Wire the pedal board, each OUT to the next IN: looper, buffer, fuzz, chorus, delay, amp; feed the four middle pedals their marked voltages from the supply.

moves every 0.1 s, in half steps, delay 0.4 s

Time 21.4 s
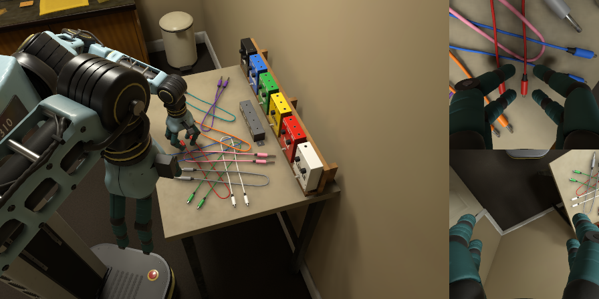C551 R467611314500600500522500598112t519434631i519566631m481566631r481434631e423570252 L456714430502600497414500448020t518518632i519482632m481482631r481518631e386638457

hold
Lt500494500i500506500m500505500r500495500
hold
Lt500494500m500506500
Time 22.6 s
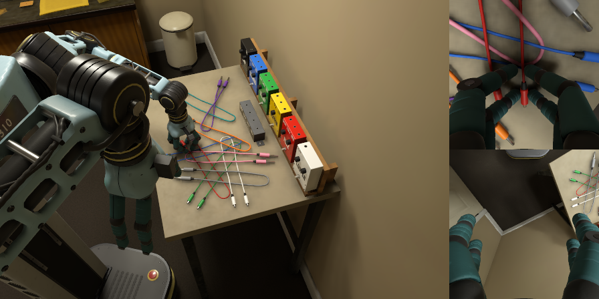C551 R467611313500600500522500598112t519434631i519566631m481566631r481434631e423570252 L456718429502600497413501450005t518506631i519485631m481488632r481512632e387639456

Lt500493496i500512496m500514495r500487496
Lt500492496i500513495m500515494r500485494
hold
hold
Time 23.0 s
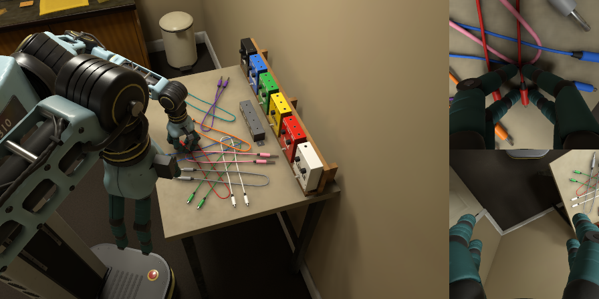C551 R467611313500600500522500598112t519434631i519566631m481566631r481434631e423570252 L456718429503600496413500450002t518504631i519485631m481489631r481512631e387639456

hold
L496502500t500495497i500510496m500512495r500487495
Lt500503499i500504498m500504497r500495497
L498500500t500512500i500497500m500495499r500504499
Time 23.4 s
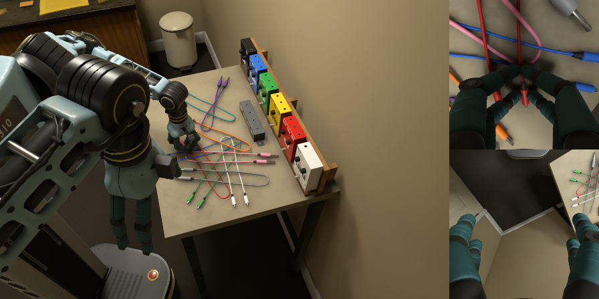C551 R467611313500600500522500598112t519434631i519566631m481566631r481434631e423570252 L456718429502600497413500450000t518503630i519488630m481490631r481511631e387639456

L498494500t500514501i500494501m500492500r500507500
L496476500t500513502i500492502m500492501r500507501e499488506
L496458500t500506501
L496442500i500497500m500498500
L498440498r500501500
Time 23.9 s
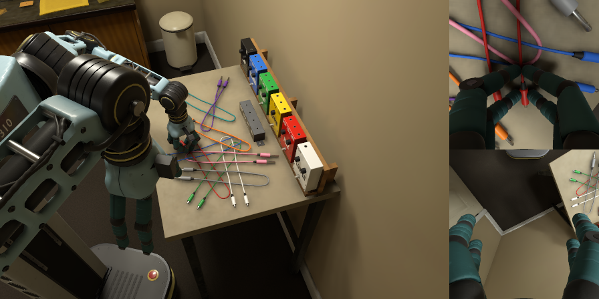C551 R467611313500600500522500598112t519434631i519566631m481566631r481434631e423570252 L456718429502600497413500450005t518509630i519488630m481488630r481513630e387639456

L498454498i500501500
hold
hold
hold
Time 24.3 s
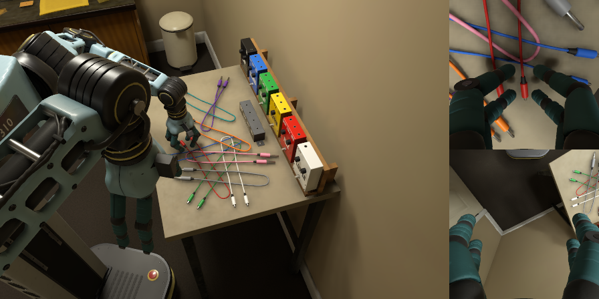C551 R467611314500600500522500598112t519434631i519566631m481566631r481434631e423570252 L456712429502600496413500450021t518518631i519481631m481482631r481518631e385637457

hold
L498516500494490495500
L500534502489482493500
L500548502489480493500
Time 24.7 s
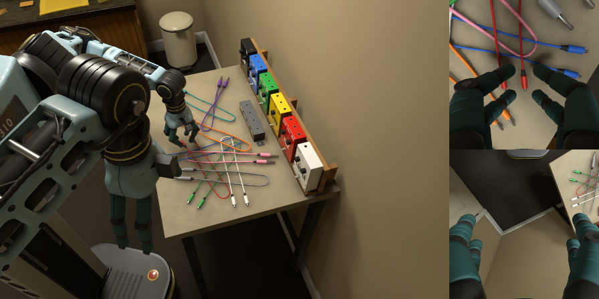C551 R467611314500600500522500598112t519434631i519566631m481566631r481434631e423570252 L456708429502600496414500450020t518518631i519482631m481482631r481518631e385636458

L500552502492486495500
L498544500
L498532500498496498500
L498518500
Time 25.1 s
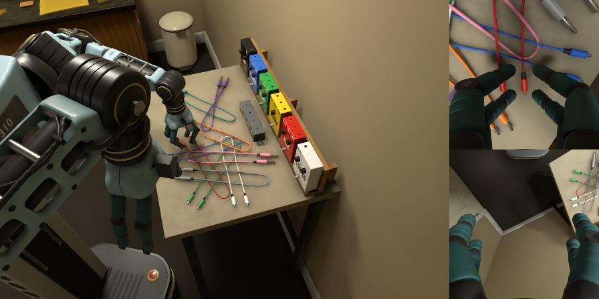C551 R467611313500600500522500598112t519434631i519566631m481566631r481434631e423570252 L457712430505600492417500444020t518518631i519482631m481482631r481518631e383638456

hold
hold
Lt500494500i500506500m500504501r500496501
L498504500
